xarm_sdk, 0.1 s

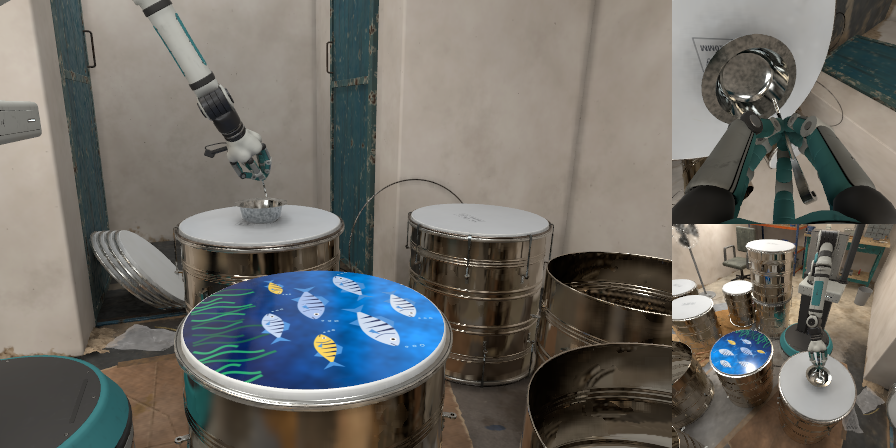R 677 251 713, 48 42 -77, 82 10 57, 3, tips 0 -10 144, 9 -4 147, 6 8 144, -4 6 146, -7 -3 146. Camera 470 -1038 899, 31 92 -25, 95 -32 0
arm.set_servo_cartesian([677.2, 250.8, 712.9, 143.4, -17.2, 109.6])
arm.set_gripper_position(14)
arm.move_thumb(0.0, -10.5, 144.4)
arm.move_index(9.3, -3.7, 147.0)
arm.move_middle(6.2, 8.1, 144.1)
arm.move_ring(-4.1, 5.9, 146.1)
arm.move_little(-7.3, -3.4, 145.9)

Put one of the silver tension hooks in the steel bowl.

arm.set_servo_cartesian([678.5, 252.6, 685.7, 142.3, -16.2, 111.4])
arm.set_gripper_position(0)
arm.move_thumb(0.0, -7.1, 143.0)
arm.move_index(-3.7, 1.6, 139.0)
arm.move_middle(2.6, 2.9, 140.7)
arm.move_ring(2.0, -2.2, 140.0)
arm.move_little(2.7, -0.4, 139.9)
